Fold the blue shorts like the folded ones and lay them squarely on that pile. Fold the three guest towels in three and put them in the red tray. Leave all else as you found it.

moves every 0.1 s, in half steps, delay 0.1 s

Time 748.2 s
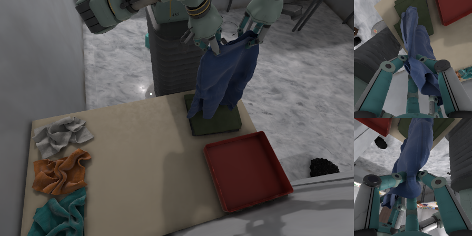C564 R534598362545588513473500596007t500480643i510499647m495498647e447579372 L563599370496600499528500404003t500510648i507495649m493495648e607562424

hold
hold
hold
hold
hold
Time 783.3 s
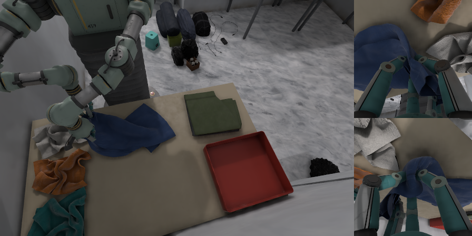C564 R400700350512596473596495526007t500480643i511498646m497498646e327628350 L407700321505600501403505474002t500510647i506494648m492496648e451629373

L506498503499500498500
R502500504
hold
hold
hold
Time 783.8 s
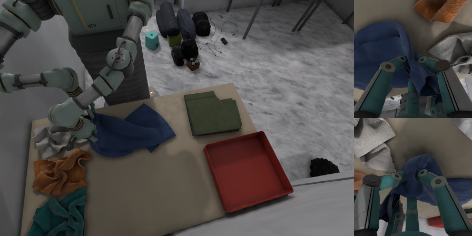C564 R401702350515596476596491526007t500480643i511498646m497498646e325630351 L408701321506600501404506474002t500510647i506494648m492496648e451631374

Lm533519470
Rt500513494i471492479m524490479 Lt500479486i474518476m526515478
R502498504t500497500i495506495m498504496 Lt500503496i499503493m502501493
Rt500481503i520520500m473519501 Lt500523499i525488498m477486499
Rt500477503i527523500m466522501 Lt500529500i532484499m471483500
Rt500477503i530522500m465522501 Lt500532500i533482501m467481501
Rt500490501i516511500m481511500 Lt500517500i517490500m483490500
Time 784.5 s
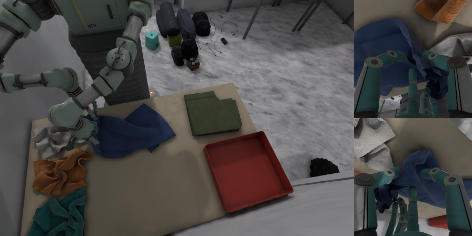C564 R401702350515596476596491526051t500462646i528516646m474515647e325630351 L408701321506600501404506474048t500533647i527484647m473484647e451631374

Rt500498500i505503500m493504500 Lt500506500m494497500
Li501500500
Rm501499500 Lt500498500i499501500
Lt500499500
hold
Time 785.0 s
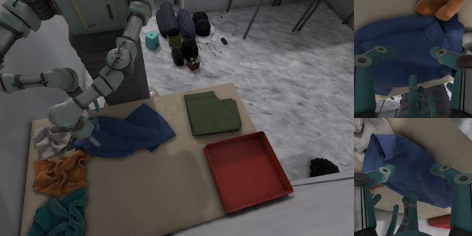C564 R401702350515596476596491526071t500457646i538522646m462522647e325630351 L408701321506600501404506474071t500544646i538478646m462479647e451631374

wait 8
R502498504 L506496506
hold
hold
hold
R504494503502500499500t500501500i499499500m501500500 L505494504t500499500i499501500m502501500
R507490501505498497500t500503500i497498500m504498500 L506492503501500497500t500495500i496502500m504502500
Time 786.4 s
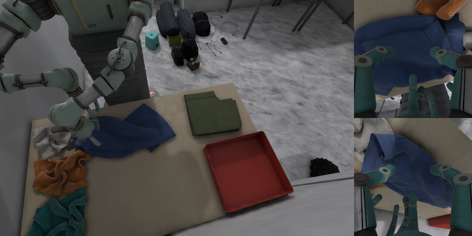C564 R401702350515596476596491526071t500457646i537522646m462521646e326630351 L409701321506600501404506474071t500543646i537479646m462479647e451631373

R510482497511496494500t500509499i489494498m511494498 L508490502m504502500
R513476495514496492500t500502500i497498500m503498500 L509490504502500495500t500495500i496502500m505502500
R510480497511496494500i501500500m499501500 Lt500496500i496502500m504502500
L505494504t500494499i492504499m508505498
Lt500498500i498501500m502501500
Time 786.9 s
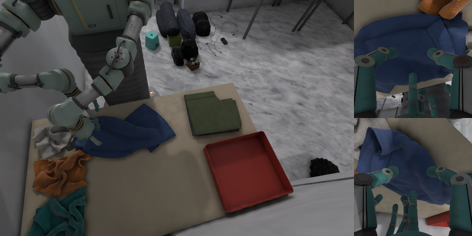C564 R403699349519597483595486527060t500461646i532518646m468519646e324628352 L410699321508600502404509474060t500537646i533481646m467481647e450630373

Lt500494499i493504498m507504498
Lt500501501i502499501m498499501
hold
R499494503501500502500 L503494505
R499490503501498502500 L504490507499498503500
R498482501502496504500 L508484507
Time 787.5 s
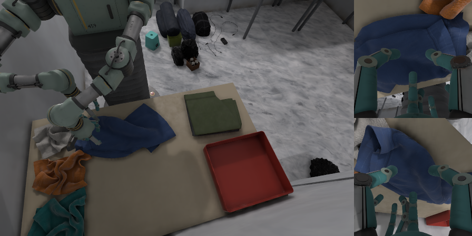C564 R403699349520597484595485528065t500460646i535520646m465520646e323628352 L410699321509600502404509474054t500535647i530482647m470483647e450629373

R496474502502494504500e502474495 L514478508497496504500
R496466500503492505500 L517470511497496504500
R501498502500500500500 L502498504500500500500
hold
hold
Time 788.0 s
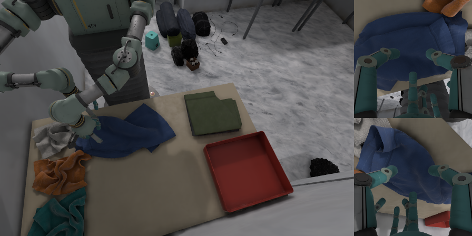C564 R403697349519597485595486529065t500460646i535520646m465520646e323626351 L412696322507600501404507472055t500535647i531482647m470482647e457628372

hold
hold
hold
B500506500
B500520500
B500534500
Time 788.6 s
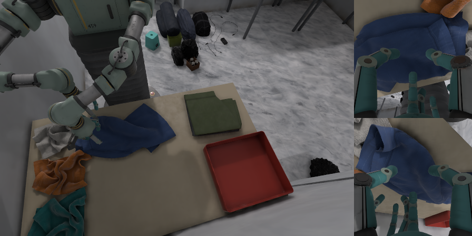C564 R403697349519597485595486529065t500460646i535520646m465520646e324626352 L411698321508600502404508473055t500535647i531482647m470482647e454629373

B500540500
B500535500
B500521500
hold
hold
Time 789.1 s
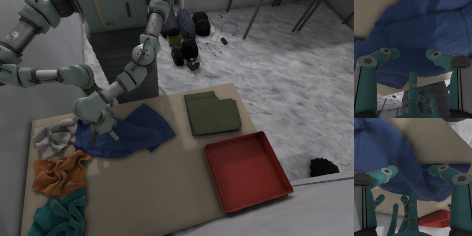C564 R422696354517597485595488530065t500460646i535520646m465520646e341626356 L431697326506600501404506472055t500535647i531482647m470483647e471629377

hold
hold
hold
hold
R507496505
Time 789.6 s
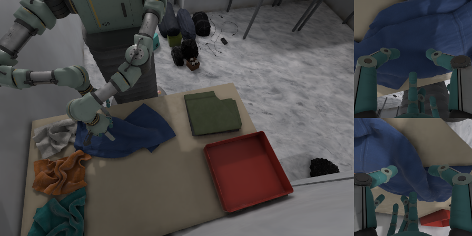C564 R418697353519597485595486529065t500460646i535520646m465520646e340626356 L426698326508600502404508473055t500535647i531482647m470483647e470629377

hold
hold
hold
hold
L505496504
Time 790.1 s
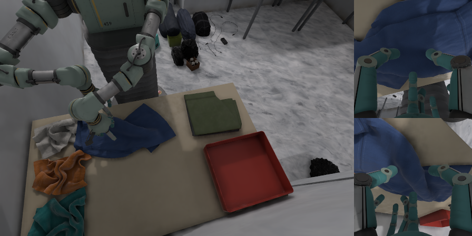C564 R419697354519597485595486529065t500460646i535520646m465520646e340626356 L427698326508600502404508473055t500535647i531482647m470483647e470629377

Re503488496
Re509468491
Re513450486
Re515444485
Re519440485
